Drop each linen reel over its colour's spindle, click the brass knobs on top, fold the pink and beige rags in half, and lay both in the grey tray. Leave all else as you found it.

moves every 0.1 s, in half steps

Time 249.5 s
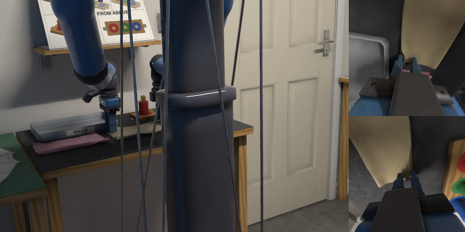C515 R483615668500600500454500589024e517555596 L435615643500600500546500411024e438544564

hold
R497494506503500501500 L497492506501500502500
R491480516506500503500 L491478516506500503500
R491464516513498507500 L491464516513500507500
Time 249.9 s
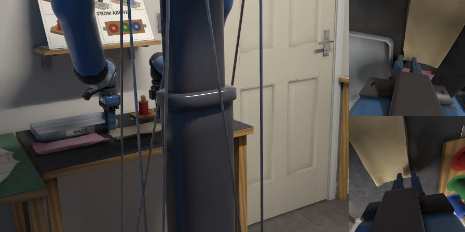C515 R482612671498600504454496589024e517555596 L434612646498600504546504411024e438543564

R496450502519498510500 L495452503516500509500
R487452477516500509500 L488452479518500508500
R467464452513502507500 L467464452513500507500
R448480435 L448480435506500503500
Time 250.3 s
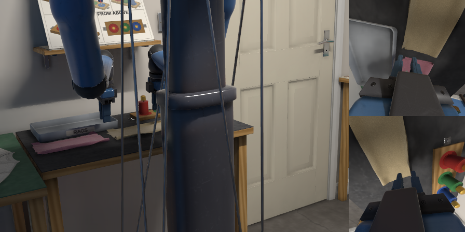C515 R477603664492599515455483588024e519559588 L429603639492599515545517413024e438552553

R438494429 L439494431
R434502429500500500500 L434504429
R434504429 L435504428
R436502426 L438502429
